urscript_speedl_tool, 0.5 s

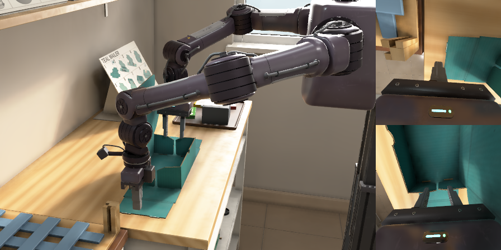R -38 589 1439, -2 100 -4, -98 -1 21, 47. L -122 626 1030, 0 100 0, 21 0 98, 0. Base. Camera 1534, 1 36 93, 100 -2 0

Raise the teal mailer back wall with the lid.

speedl(in_tool([0.000, 0.000, 0.000, 0.00, 0.00, 0.00]), a=5) # right
rq_move(149) # right
speedl(in_tool([0.002, 0.006, 0.052, 0.00, 0.00, 0.00]), a=5) # left
rq_move(255) # left
set_base([0.000, 0.000, 0.000])
